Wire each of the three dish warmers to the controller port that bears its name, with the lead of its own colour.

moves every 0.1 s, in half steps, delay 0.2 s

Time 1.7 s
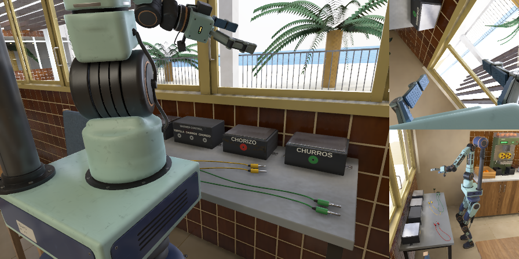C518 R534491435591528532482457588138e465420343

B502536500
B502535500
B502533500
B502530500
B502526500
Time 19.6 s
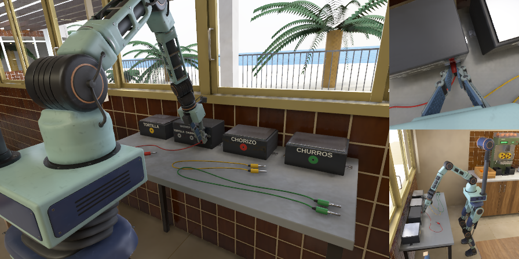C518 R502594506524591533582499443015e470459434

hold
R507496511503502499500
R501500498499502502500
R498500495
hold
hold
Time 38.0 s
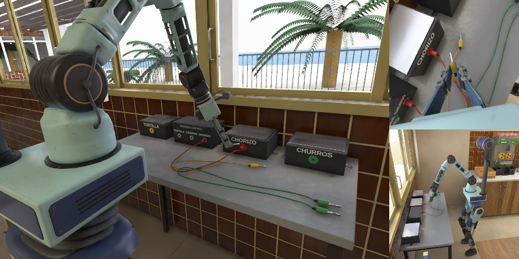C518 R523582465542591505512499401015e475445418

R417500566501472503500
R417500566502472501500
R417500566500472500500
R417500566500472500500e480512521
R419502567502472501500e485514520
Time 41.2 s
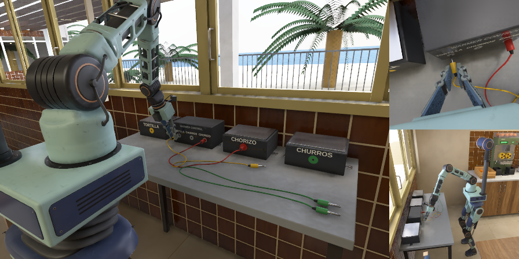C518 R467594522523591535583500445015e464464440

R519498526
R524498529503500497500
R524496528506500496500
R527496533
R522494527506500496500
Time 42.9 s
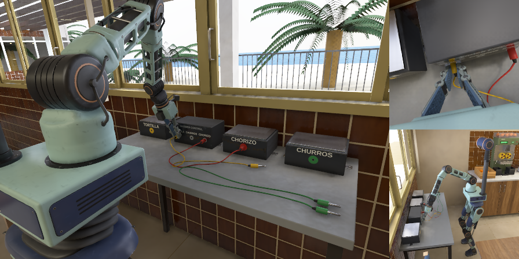C518 R470594527523591535583500445015e466468442

hold
R497492497
R496476494
R500460483500506500500
R505450468500516500500
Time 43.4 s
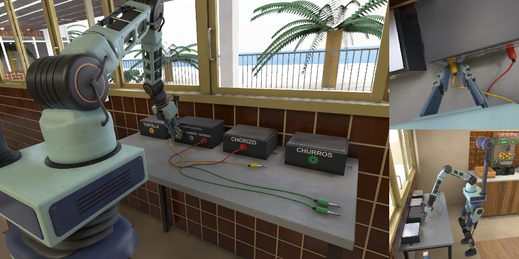C518 R470594527524591534583499444028e466467442

R519456452500524500500e498454470
R536468439500528500500
R559484429500532500500
R573494426500532500500
R581500427498532499500
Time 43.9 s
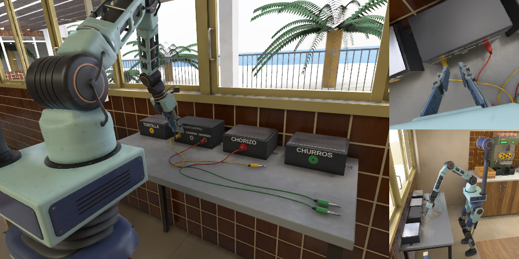C518 R474583517529591531574499432028e465456435

R584502430498532499500
R588502431499532497500e525488477
R587500433501530498500
R588500431500532500500
R585500432498532499500
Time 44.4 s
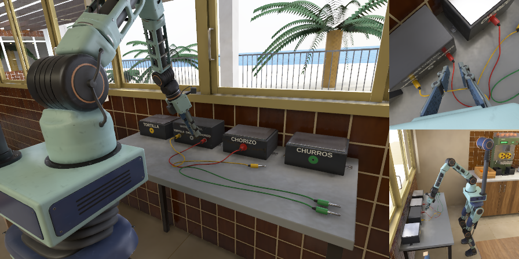C518 R498582495538590520548499412028e470449426

R587500433499532497500
R584502434501530498500
R585506432500530500500
R587510433498530499500e539510484
R587514433499532497500e540516489
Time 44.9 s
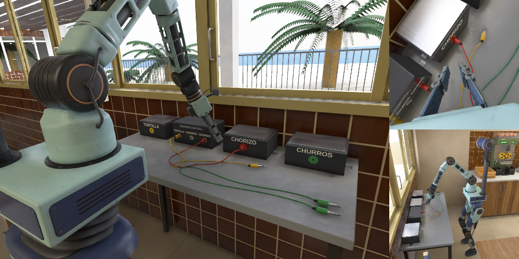C518 R522582477543590508520499402028e476449422

R581518437501532498500
R570516446501530498500
R559514457501530498500
R543510468501528498500
R526506480500520500500
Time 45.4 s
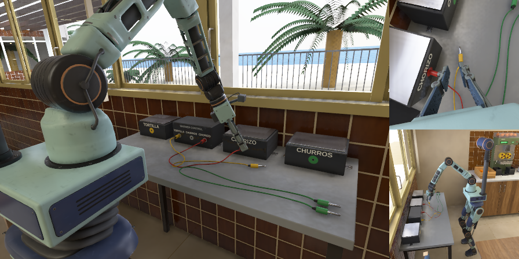C518 R543586461544590495491499400028e486453420

R515502488498512499500
hold
hold
hold
hold
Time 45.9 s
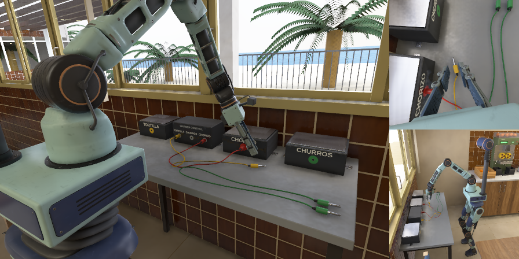C518 R549588457543590489477499403028e488456420

R500510500
R500524500
R500542500
R499552502502498501500e510532520
R497552501e508532520
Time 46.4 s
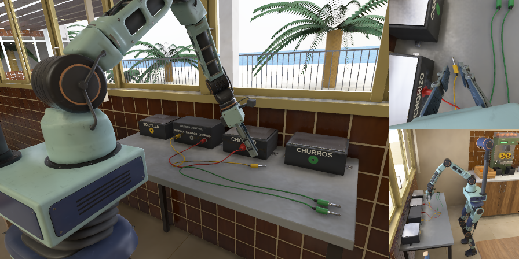C518 R549590457543589489478499403028e489457421

R500542500e504528518
R500526500e502518513
R500514500e502510507
R500506500e501506503
Re499502502
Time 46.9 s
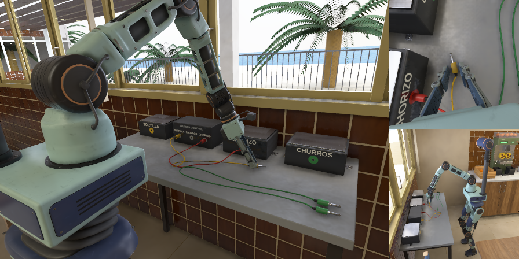C518 R548602457543590490479499402028e490465426

R500500500500500500472
hold
hold
hold
hold
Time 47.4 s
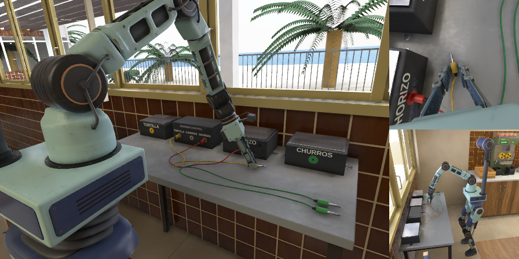C518 R548603457543590490478499402019e490465427

hold
hold
hold
R498480499
R495458502500498500500
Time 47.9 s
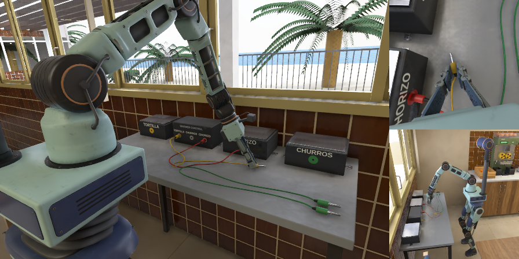C518 R548603457543590490478499402015e490465427

R483436511500492500500
R469428521500484500500e477444469
R448434535500482500500e468448476
R432448542498482499500e461460491
R423472551498480499500e460476505
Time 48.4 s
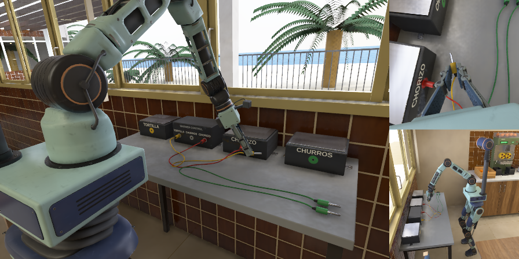C518 R542587462544590495488500401015e484453420

R416488558500480500500
R414496559500480500500
R411498560499480502500
R412502558499480502500
R412502558499478502500e470502519
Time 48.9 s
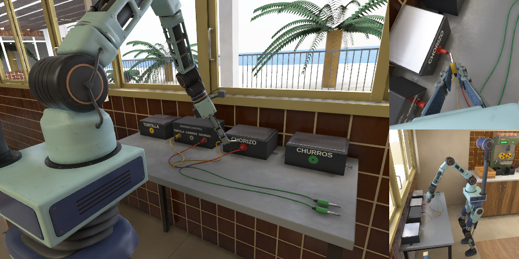C518 R519583476545589502507499400015e473449424

R414500559500478500500e470504519
R414500557502480501500e470506519
R412500558502480501500
R414500559500480500500
R414500559499480502500
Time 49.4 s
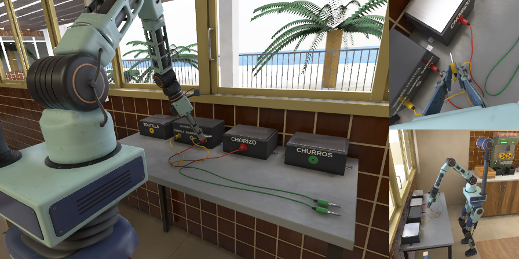C518 R497583490543590510525499403015e466450429

R414502559501480503500
R414500557502480501500e473516522
R412500558500478500500e473520522
R414500559500478500500e472522524
R414500559502480501500e471524524
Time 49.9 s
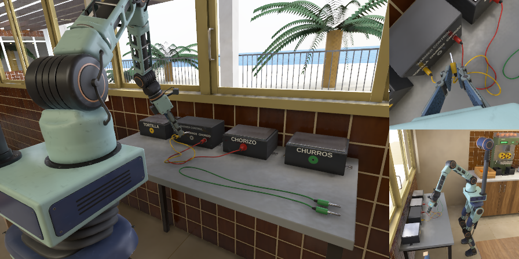C518 R474583506540590518542499409015e457454435

R414498557502480501500e471526524
R414500557502480501500
R414500559502478501500
R416506560500478500500
R415516561500480500500
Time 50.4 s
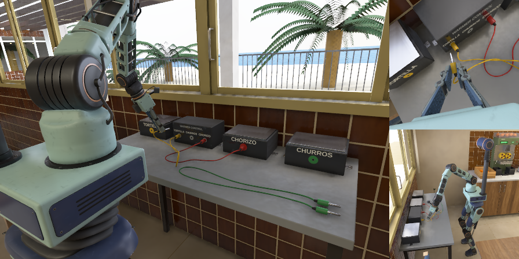C518 R450583521536590525559499419015e449461441

R419528563502480501500
R434534562502480501500e475562529
R445536559502478501500e484564526
R464532549502478501500
R476524538502480501500
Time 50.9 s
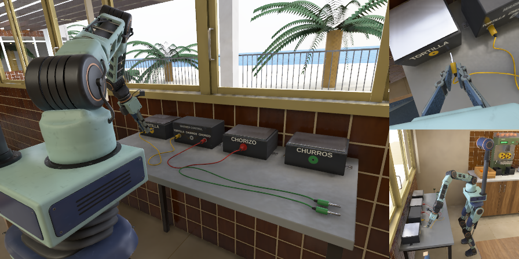C518 R429589538530590531573499432015e440475449

R488514523502484501500
R496510511502488501500
R502504505
hold
hold
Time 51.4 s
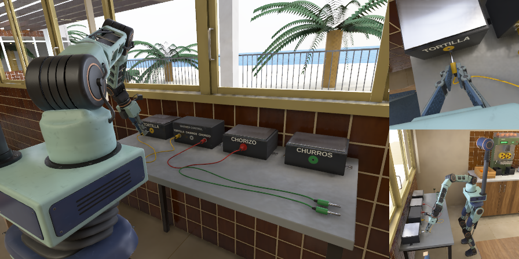C518 R424594545525590536582500443015e439484453

hold
R504500506500498500500
R509500512500496500500
R508500513
R507500511500498500500
R507498509
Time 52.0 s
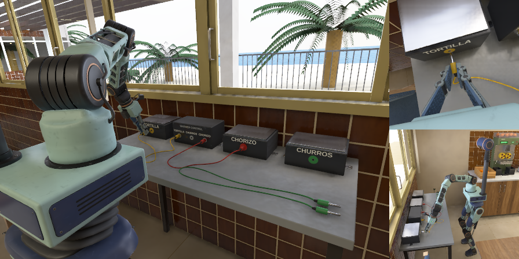C518 R426594547525590537583500445015e440485453

R509498510
R508496507
hold
hold
R509498510
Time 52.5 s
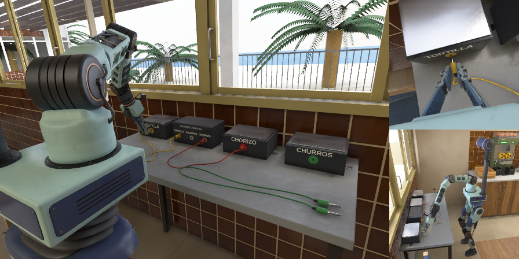C518 R427594549524590536584500446015e441487453

R514500520
R519500526503502497500
R526498530506502496500
R526496528
R531494532506500496500
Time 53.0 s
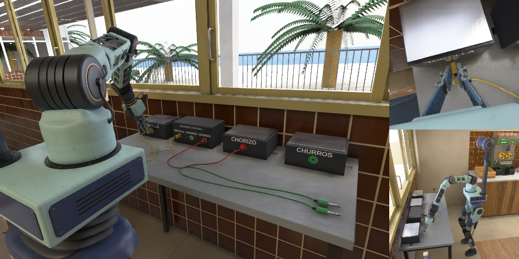C518 R429594552524590537584500445015e441489454

R529494527506500494500
R526492524
hold
hold
R511496510504500499500
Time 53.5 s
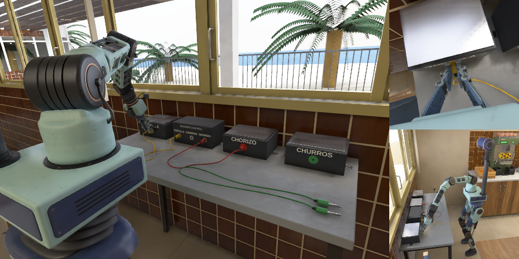C518 R430594554525590536584499445015e440493455

R500500500499500502500
R499500497
R499500497
hold
hold
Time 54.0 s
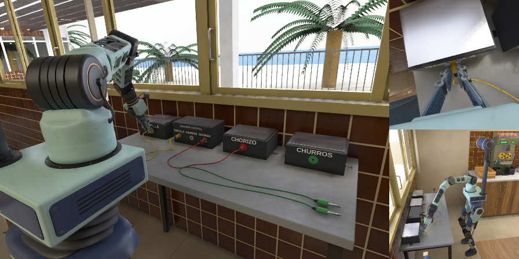C518 R430594554524590536584500445015e441492455

R499500497500500500513
hold
hold
hold
R499492497
R498476495
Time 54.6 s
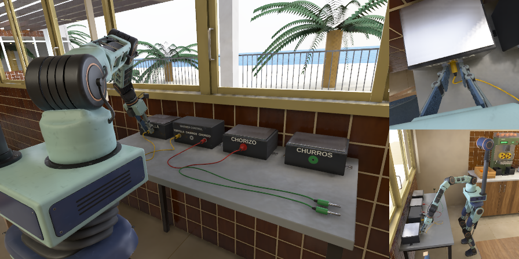C518 R430594553524590536584500445028e441491454

R500458483500504500500
R502450465498510499500e512444483
R515454446498516499500
R532470433500520500500
R549484422499520502500
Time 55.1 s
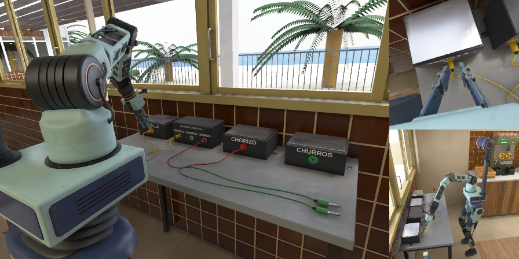C518 R430585548526590535581500441028e442483452

R561494415497520501500
R570498416498522499500
R573502418498522499500e528452468
R575502420498522499500
R577502419497522501500
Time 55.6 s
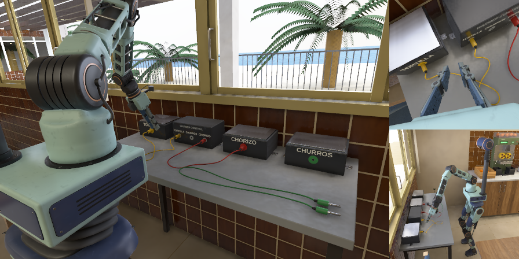C518 R445582527532590530569500427028e447464444

R571500423497520501500
R573500424498520499500
R574500422498520499500e521468469
R574500422498522499500e525472471
R576500421498522499500e523474472
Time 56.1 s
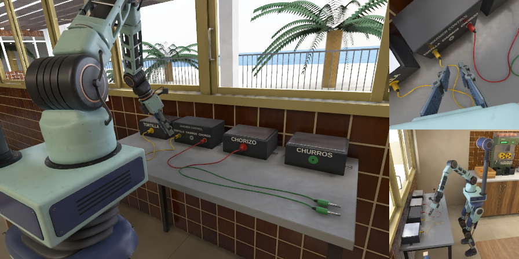C518 R465582506537590523554500416028e453453435

R574500422498520499500e519476471
R575500420500520500500e519478471
R574500422500522500500e520480473
R574500422498522499500e519482475
R574502422498520499500e521486476
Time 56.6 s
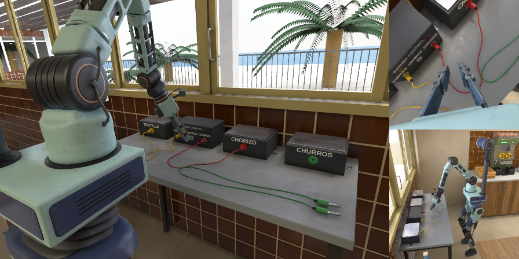C518 R488582482541590515534500406028e460444425

R574500422500520500500
R574500422500520500500
R575500420498522499500
R574500422498522499500
R576500421498520499500
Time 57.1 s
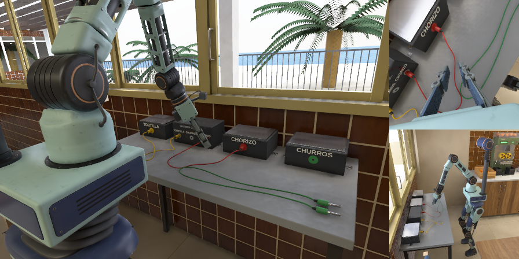C518 R508582461543590507516500401028e466440418

R575500420500520500500
R574500422500520500500e535498474
R573500424498520499500e536500475
R576500423498520499500e534502476
R573500424501520498500e534504476
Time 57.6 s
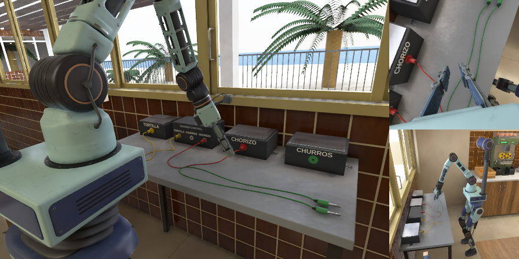C518 R527582442543590499498500400028e472439413

R574498422501522498500e537504473
R575498420500522500500
R574500422500520500500
R576502423498520499500
R574506422498520499500
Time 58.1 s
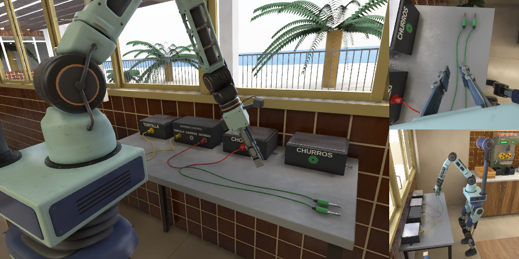C518 R547582421542590491478500402028e483440405

R576510421500520500500
R573514424500520500500
R573516426499520497500e550528465
R562516437499520497500e545528467
R550514448501520498500e536526475
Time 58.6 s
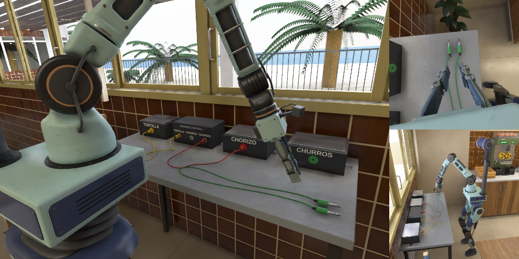C518 R568585400539590482460499408028e496446396

R536508464500516500500e524520485
R522504478500512500500e515514493
R512502489501508498500e508508496
R506502496e502504501
hold
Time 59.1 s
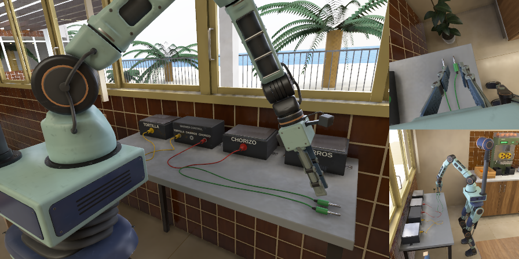C518 R578588389536590476447499415028e505452389

hold
hold
R500510500
R500524500
R499542502
R499554502
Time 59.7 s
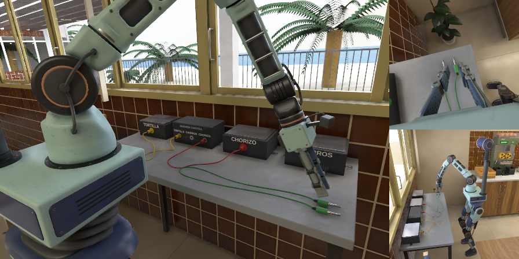C518 R579588389536590476446500416028e506453390

R498550499
R500538500
R500526500
R500516500
hold
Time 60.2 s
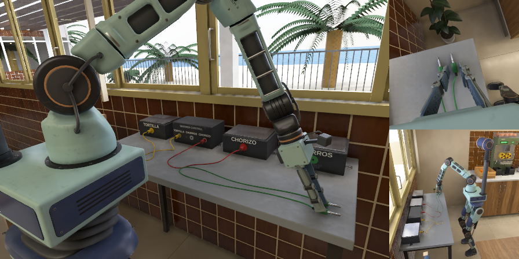C518 R579600389536590476446499416028e510461396

R500502500
R500500500500500500472
hold
hold
hold
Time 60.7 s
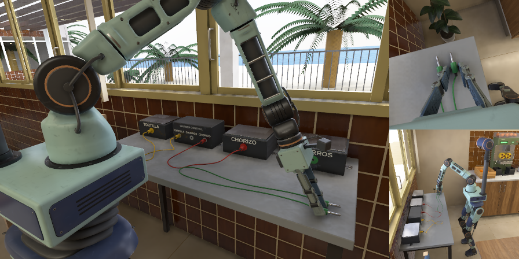C518 R579603389536590476446499416025e510463398

hold
hold
hold
hold
R500482500500498500500
R499464502500494500500
